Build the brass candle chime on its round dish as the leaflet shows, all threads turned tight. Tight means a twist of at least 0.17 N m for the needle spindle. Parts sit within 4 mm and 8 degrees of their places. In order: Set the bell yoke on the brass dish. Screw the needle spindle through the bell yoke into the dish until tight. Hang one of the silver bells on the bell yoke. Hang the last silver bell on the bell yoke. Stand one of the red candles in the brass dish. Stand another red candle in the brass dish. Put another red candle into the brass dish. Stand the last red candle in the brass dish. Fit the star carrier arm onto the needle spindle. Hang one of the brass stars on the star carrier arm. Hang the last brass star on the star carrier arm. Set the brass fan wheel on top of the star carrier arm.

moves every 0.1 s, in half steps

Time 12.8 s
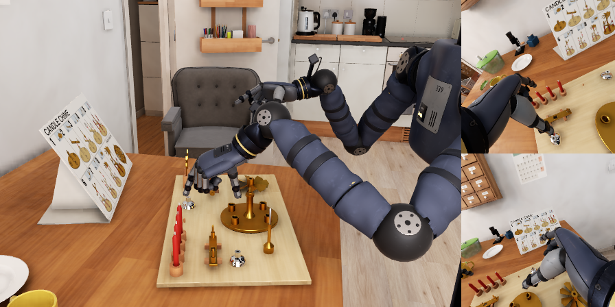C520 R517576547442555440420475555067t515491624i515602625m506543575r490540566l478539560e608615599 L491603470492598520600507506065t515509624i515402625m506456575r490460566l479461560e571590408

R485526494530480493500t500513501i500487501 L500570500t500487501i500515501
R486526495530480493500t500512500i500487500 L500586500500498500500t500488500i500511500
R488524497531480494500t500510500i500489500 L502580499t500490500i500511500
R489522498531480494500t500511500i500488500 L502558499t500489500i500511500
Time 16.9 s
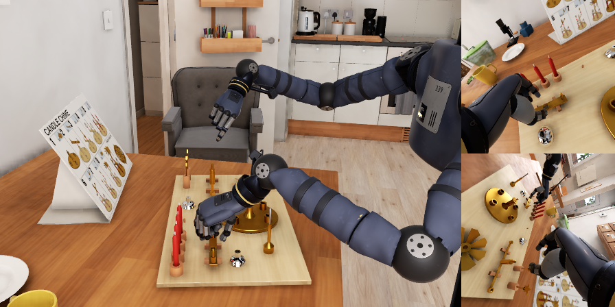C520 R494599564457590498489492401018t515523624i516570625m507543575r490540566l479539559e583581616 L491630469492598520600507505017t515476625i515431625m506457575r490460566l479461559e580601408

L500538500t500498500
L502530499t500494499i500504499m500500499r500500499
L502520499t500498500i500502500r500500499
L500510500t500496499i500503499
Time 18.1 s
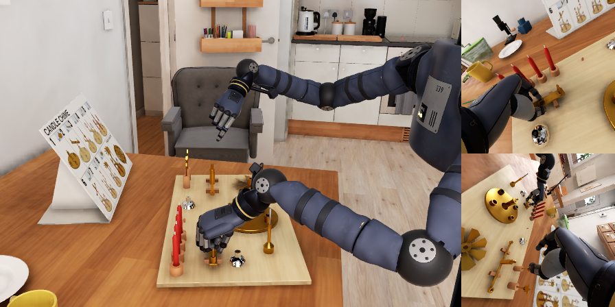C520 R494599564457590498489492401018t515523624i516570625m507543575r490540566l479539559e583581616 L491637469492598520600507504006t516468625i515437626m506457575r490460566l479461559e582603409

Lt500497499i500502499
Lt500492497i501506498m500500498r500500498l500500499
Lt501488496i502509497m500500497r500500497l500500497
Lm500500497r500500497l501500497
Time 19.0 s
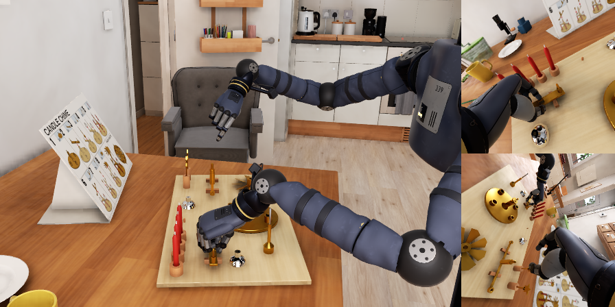C520 R494599564457590498489492401018t515523624i516570625m507543575r490540566l479539559e583581616 L491637469492598520600507504004t516466624i516438625m507456568r490460560l479460554e582603409

L500498500t500496499i500504499r500499499l500499499
L500482500r500498500
L501462502m500500501l500500501
L502440506500498500500i501505499e482480493
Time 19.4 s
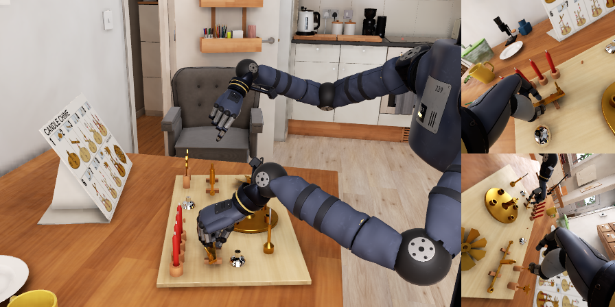C520 R494599564457590498489492401018t515523624i516570625m507543575r490540566l479539559e583581616 L491632470492598521600507505001t516464623i516440625m507456567r490458559l479459554e581602409

R501498502 L507430512t500496499
L517426532500496500500t500497499i500502499
L527428552500496500500t499501501i499500501m499500507r500502507l500501506
L520454540t499500501i499500501
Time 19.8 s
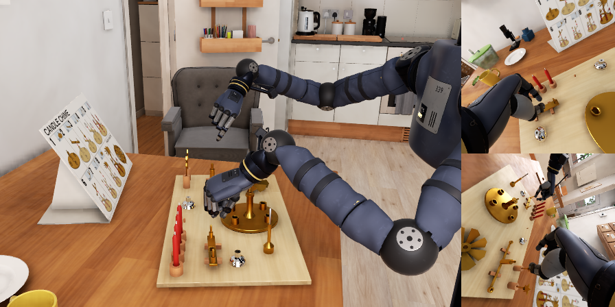C520 R494599564457590498489492401018t515523624i516570625m507543575r490540566l479539559e583581616 L495616477491597520599508507000t515463623i516442625m506457571r491460563l478461557e576599411

L508484514i500501501m500500505
Lt500497500i501504500
L499500498i501505500
Lt500497500i500505500
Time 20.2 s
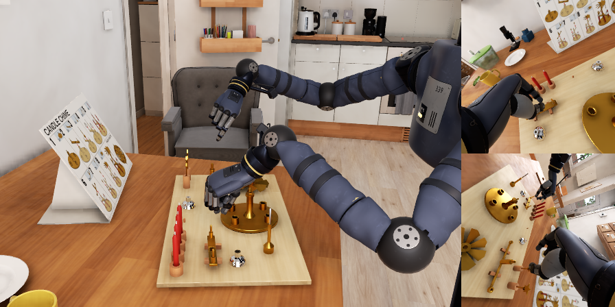C520 R494599564457590498489492401018t515523624i516570625m507543575r490540566l479539559e583581616 L495616477492598520599507507000t515460624i517446626m506457574r490460566l478461560e575598412

Lt500497501i500504500
L498498497t500507501i499494500
L490496483t500516500i499483500
L483498468500498500500i498482500
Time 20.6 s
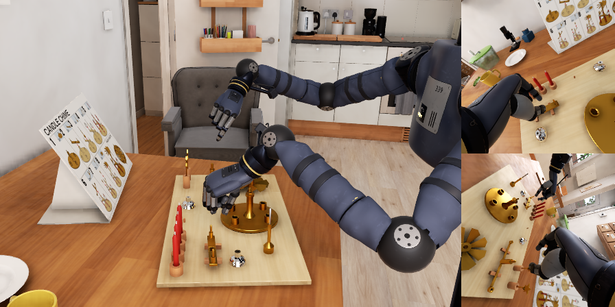C520 R494599564457590498489492401018t515523624i516570625m507543575r490540566l479539559e583581616 L494615475492598520599507507008t515470625i516436626m506457574r490460566l478461560e575598412

L478518461i499490499
L481536464500498500500
L488542481500498500500
L495536494500498500500t500501500
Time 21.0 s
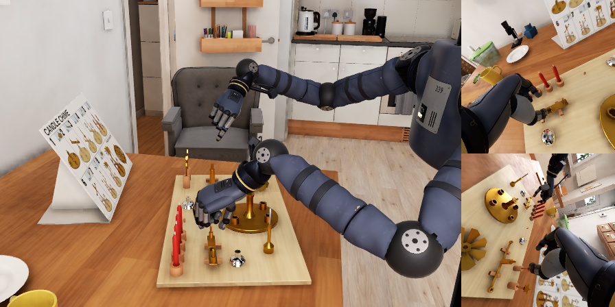C520 R494599564457590498489492401018t515523624i516570625m507543575r490540566l479539559e583581616 L491622470492598520599507509017t515476624i515431625m507457574r490460566l478461560e577599409

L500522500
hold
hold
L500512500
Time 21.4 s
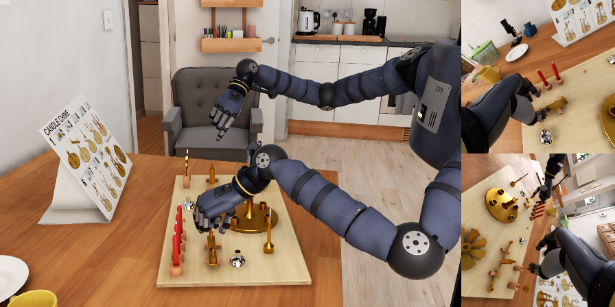C520 R494599564457590498489492401018t515523624i516570625m507543575r490540566l479539559e583581616 L491624470491598520599507509017t515476624i515431625m507457574r490460566l478461560e578600409

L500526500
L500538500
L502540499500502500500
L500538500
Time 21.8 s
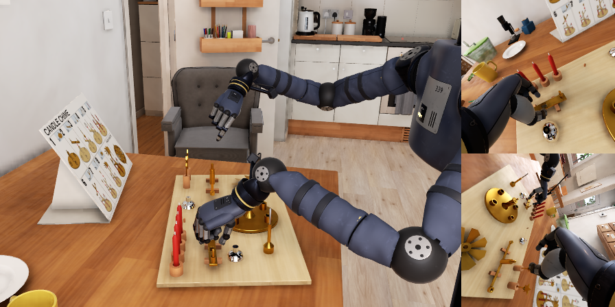C520 R494599564457590498489492401018t515523624i516570625m507543575r490540566l479539559e583581616 L491632470492598520599507508017t515476624i515431625m507457574r490460566l478461560e580602410

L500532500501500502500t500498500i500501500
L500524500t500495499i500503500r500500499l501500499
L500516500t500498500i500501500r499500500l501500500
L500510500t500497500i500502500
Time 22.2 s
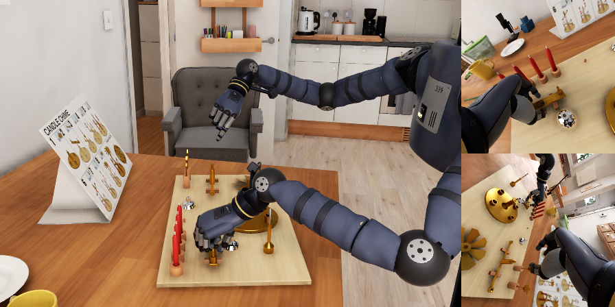C520 R494599564457590498489492401018t515523624i516570625m507543575r490540566l479539559e583581616 L490637469491597520599508508014t515473624i515432625m507457574r490460566l479461559e581604410

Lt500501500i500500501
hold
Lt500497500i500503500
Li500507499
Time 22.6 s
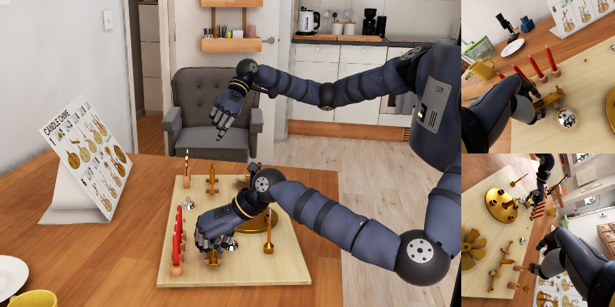C520 R494599564457590498489492401018t515523624i516570625m507543575r490540566l479539559e583581616 L490637469491598520599508508011t515472624i515434626m507457574r490460566l479461559e581604411

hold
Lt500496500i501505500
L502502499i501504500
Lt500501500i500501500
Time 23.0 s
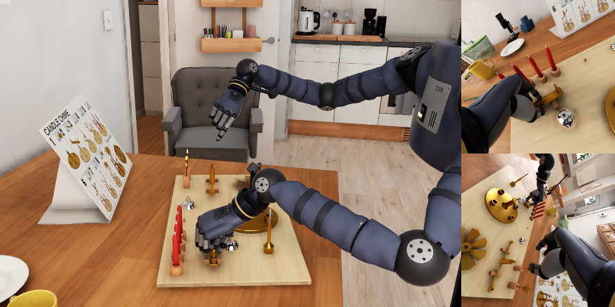C520 R494599564457590498489492401018t515523624i516570625m507543575r490540566l479539559e583581616 L491637470491598520599507508006t515469624i516438626m507457574r490460566l479461560e581604411

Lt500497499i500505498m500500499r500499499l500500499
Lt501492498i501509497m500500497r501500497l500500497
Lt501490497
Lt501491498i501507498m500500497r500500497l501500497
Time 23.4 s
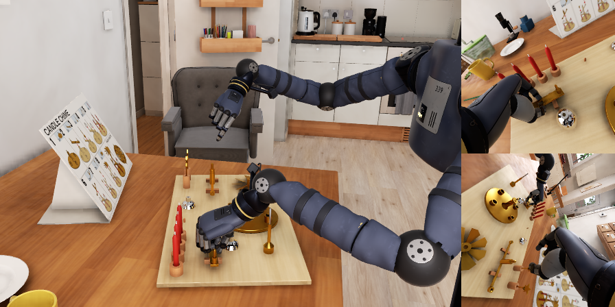C520 R494599564457590498489492401018t515523624i516570625m507543575r490540566l479539559e583581616 L491637469491598520599507508005t515468624i516440625m507456571r491460563l479460557e581604411

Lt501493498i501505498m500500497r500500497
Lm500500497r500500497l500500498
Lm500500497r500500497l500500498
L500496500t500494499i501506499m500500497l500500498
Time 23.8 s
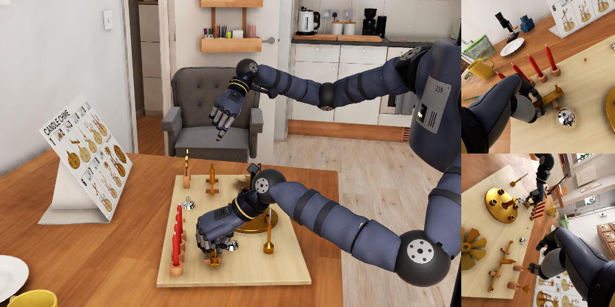C520 R494599564457590498489492401018t515523624i516570625m507543575r490540566l479539559e583581616 L491637469491598520599507508005t516468624i516439625m507456568r491460560l479460554e581604410

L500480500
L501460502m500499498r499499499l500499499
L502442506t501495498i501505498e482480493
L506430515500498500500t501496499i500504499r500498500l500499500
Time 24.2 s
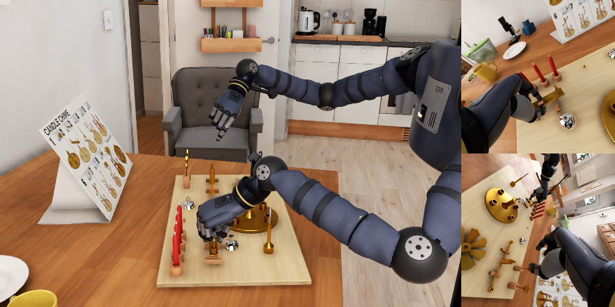C520 R494599564457590498489492401018t515523624i516570625m507543575r490540566l479539559e583581616 L491628470491597520599507509006t515469624i516440625m507455565r490460559l479459553e580602410

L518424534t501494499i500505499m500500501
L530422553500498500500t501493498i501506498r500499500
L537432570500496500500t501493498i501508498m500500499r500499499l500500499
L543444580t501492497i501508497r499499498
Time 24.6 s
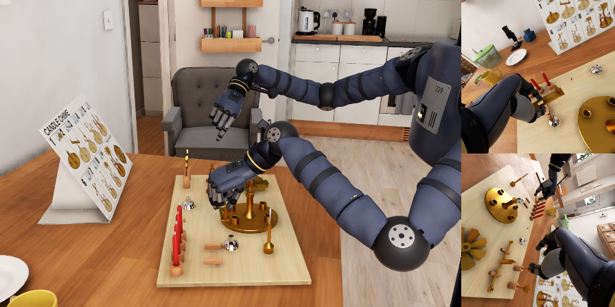C520 R494599564457590498489492401018t515523624i516570625m507543575r490540566l479539559e583581616 L498613482490597520599508511006t515468624i516440625m507455565r490458558l478459553e574599415

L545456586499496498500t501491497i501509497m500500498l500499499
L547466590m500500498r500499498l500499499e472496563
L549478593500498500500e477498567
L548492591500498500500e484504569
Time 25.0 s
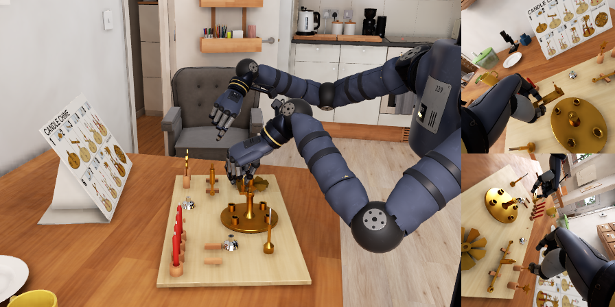C520 R494599564457590498489492401018t515523624i516570625m507543575r490540566l479539559e583581616 L508607502490598520599507514006t515468624i516440625m507455563r490457556l478458551e568599428

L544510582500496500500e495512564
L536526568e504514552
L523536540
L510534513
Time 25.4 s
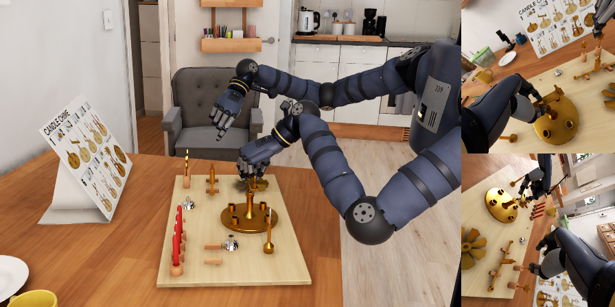C520 R494599564457590498489492401018t515523624i516570625m507543575r490540566l479539559e583581616 L514612514490598519599507515006t515468624i516440625m507455563r490457556l478458551e569602439

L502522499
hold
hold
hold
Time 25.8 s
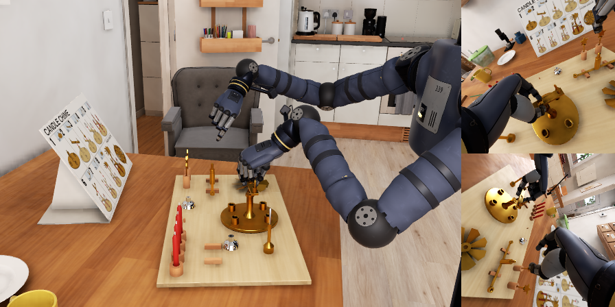C520 R494599564457590498489492401018t515523624i516570625m507543575r490540566l479539559e583581616 L514615514490598519599507515006t515468624i516440625m507455563r490457556l478458551e570603439

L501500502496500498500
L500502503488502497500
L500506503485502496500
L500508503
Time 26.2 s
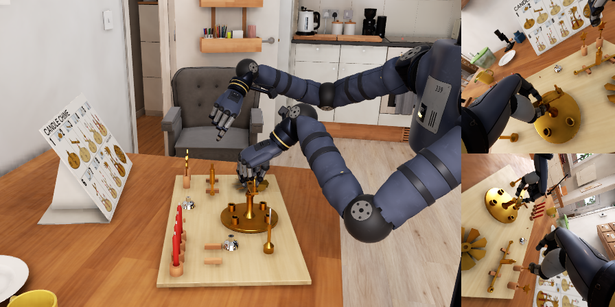C520 R494599564457590498489492401018t515523624i516570625m507543575r490540566l479539559e583581616 L514616514492599512599506514006t515468624i516440625m507455563r490457556l478458551e568602441

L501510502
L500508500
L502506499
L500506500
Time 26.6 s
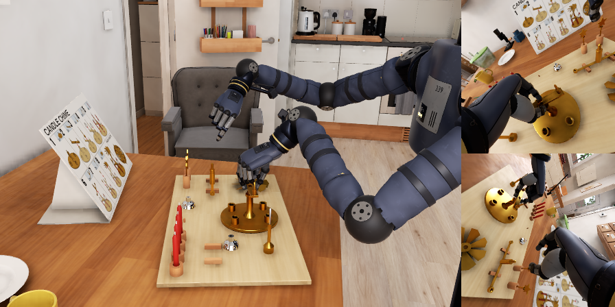C520 R494599564457590498489492401018t515523624i516570625m507543575r490540566l479539559e583581616 L514618514492599512599506514006t515468624i516440625m507455563r490457556l478458551e569602441

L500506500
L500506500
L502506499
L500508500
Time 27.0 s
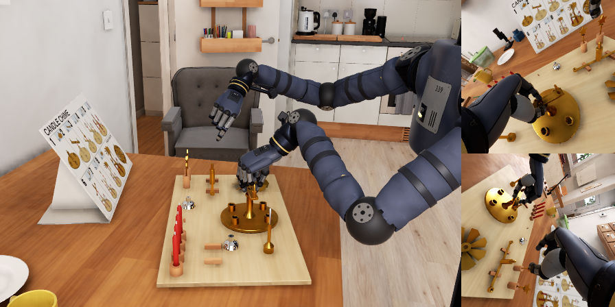C520 R494599564457590498489492401018t515523624i516570625m507543575r490540566l479539559e583581616 L514620514492599512599506514006t515468624i516440625m507455563r490457556l478458551e569603441

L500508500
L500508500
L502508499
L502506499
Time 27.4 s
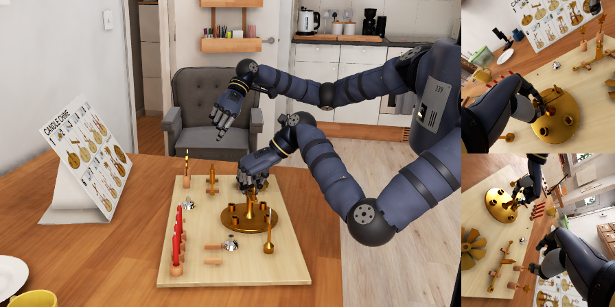C520 R494599564457590498489492401018t515523624i516570625m507543575r490540566l479539559e583581616 L514621514492599512599506514005t516468624i516440625m507455563r490457556l478458551e570603441

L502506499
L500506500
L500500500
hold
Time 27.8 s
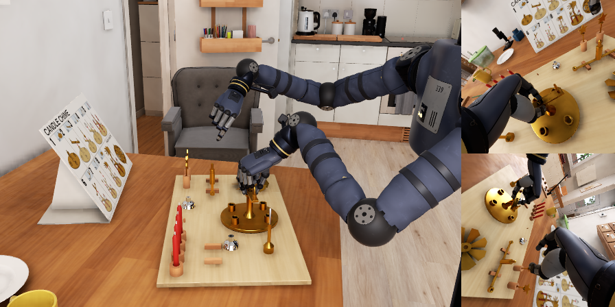C520 R494599564457590498489492401018t515523624i516570625m507543575r490540566l479539559e583581616 L514621514492599512599506514005t516468624i516440625m507455563r490457556l478458551e570604441

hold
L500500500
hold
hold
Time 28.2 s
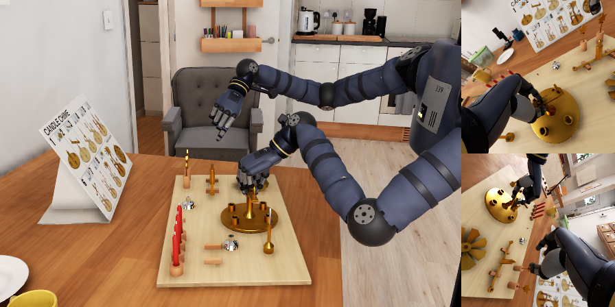C520 R494599564457590498489492401018t515523624i516570625m507543575r490540566l479539559e583581616 L514621514492599512599506514005t516468624i516440625m507455563r490457556l478458551e570604441

Lt501494499i501506498
Lt500498500i500502500
Lt500501500i500499500
Lt500502500i500498500
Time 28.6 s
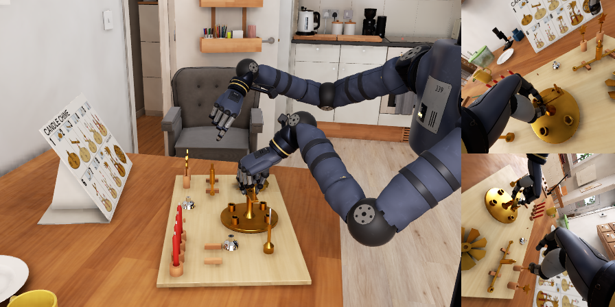C520 R494599564457590498489492401018t515523624i516570625m507543575r490540566l479539559e583581616 L514621514492599512599506514007t516469624i515438625m507455563r490457556l478458551e570604441

Lt500504500i500497500
Lt500505500i500495500m500500501r500500501
Lt500506500i500495500m500502504r500500503l500500503
Lt500503500m500501507r500502506l501502505
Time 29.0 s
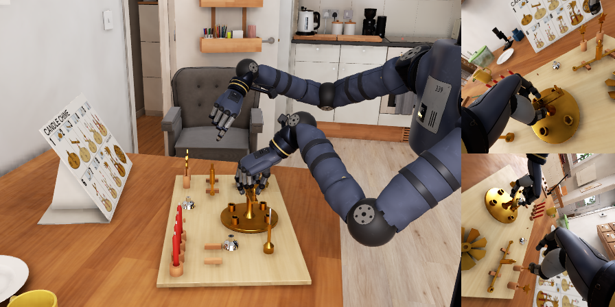C520 R494599564457590498489492401018t515523624i516570625m507543575r490540566l479539559e583581616 L514621514492599512599506514015t516475624i515433625m507457566r490457558l478458553e570604441

Li500498500m499501507r500501503l501503504
Lm499500506r500503504l500502504
Lm500500504r500502504l500501503
hold
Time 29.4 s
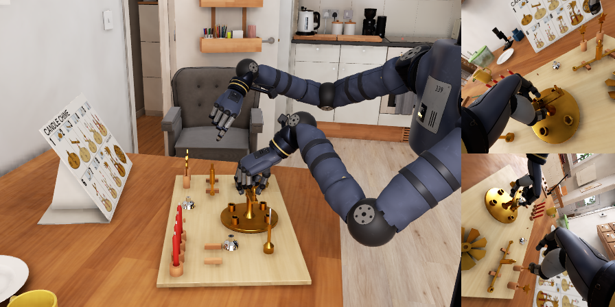C520 R494599564457590498489492401018t515523624i516570625m507543575r490540566l479539559e583581616 L514621514492599512599506514016t515475624i516431625m506457573r490460564l478461558e570604441

Ll501500502
Lm500499501r500499501
L500496500
L500478500
L500458500
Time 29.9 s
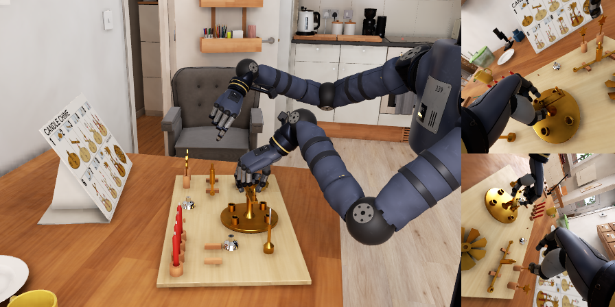C520 R494599564457590498489492401018t515523624i516570625m507543575r490540566l479539559e583581616 L514618514492599512599506514016t515475624i516431625m507456574r490460566l479461560e570603441

L500444500
L501438494500502500500e477472500
L503428478503506500500e464450469
L505424454506508501500t499504501i499496500e464438435
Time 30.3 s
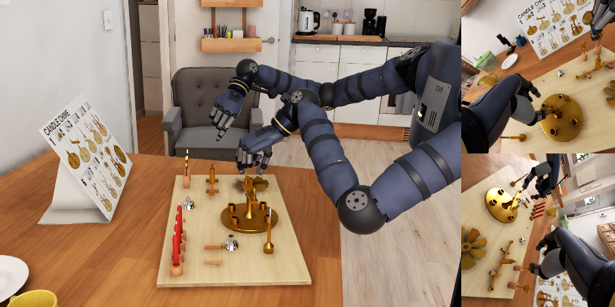C520 R494599564457590498489492401018t515523624i516570625m507543575r490540566l479539559e583581616 L514604511492599514599507511017t515475624i516431625m507456574r490460566l479461560e564596439

L510444423506510501500e490460410
L515472399507510500500t500503500e521490394
L517498390507510500500i500499500
L517518390506510498500
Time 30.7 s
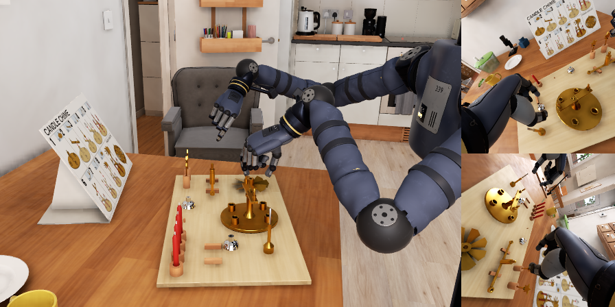C520 R494599564457590498489492401018t515523624i516570625m507543575r490540566l479539559e583581616 L518599490493598519600507504022t515479624i515427625m507456574r490460566l479461560e567592418

L517534395506512498500
L516548401507512500500
L516566411506510501500
L515580426506510501500
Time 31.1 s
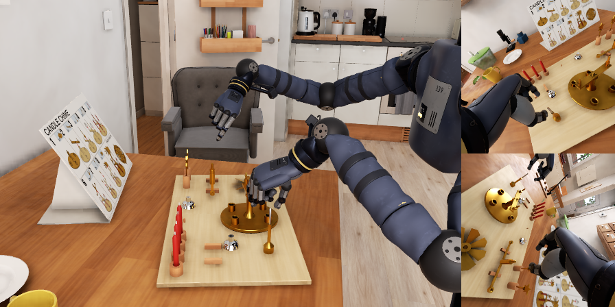C520 R494599564457590498489492401018t515523624i516570625m507543575r490540566l479539559e583581616 L521611470494597524600507496022t515479624i515427625m507456574r490460566l479461560e586595395

L512592453507510500500
L509592478506508501500e557508470
L506576501503504500500
L502552513503502500500
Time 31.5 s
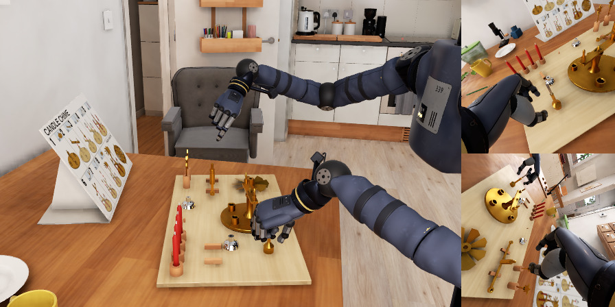C520 R494599564457590498489492401018t515523624i516570625m507543575r490540566l479539559e583581616 L523629467496596528599507491022t515479624i515427625m507456574r490460566l479461560e599596387

L502526513
hold
hold
hold
L500512510
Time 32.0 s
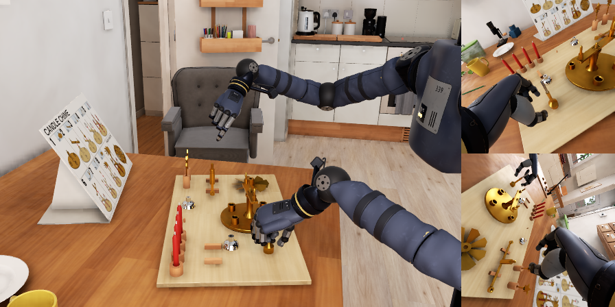C520 R494599564457590498489492401018t515523624i516570625m507543575r490540566l479539559e583581616 L523630468496596528599507491022t515479624i515427625m507456574r490460566l479461560e599598389

L502524519
L504528525
L502528523i500501500
L502522519t500495499i500505499m500500499l500500499
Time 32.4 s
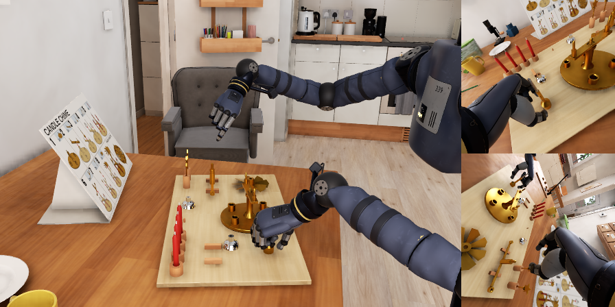C520 R494599564457590498489492401018t515523624i516570625m507543575r490540566l479539559e583581616 L523636472496596528599507491022t515479624i515428625m507456574r490460566l479461560e599602392

L502516513t500498500i500502500m499500500l500499500
Lt500496500i500504500l500500499
L501504502t500502500i500499500m500500501l500500501
Lt500501500i500499500
